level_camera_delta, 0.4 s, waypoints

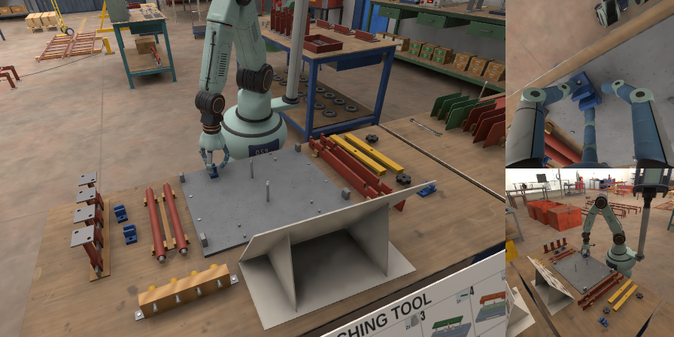R -170 635 905, -6 100 -2, 79 4 -62, 43, tips 0 -30 146, 25 14 146, -26 15 146. Base. Camera 676, -2 58 81, 100 4 0

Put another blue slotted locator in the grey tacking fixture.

R500496500500500500501t500498501i504502501m498502501 B500501500
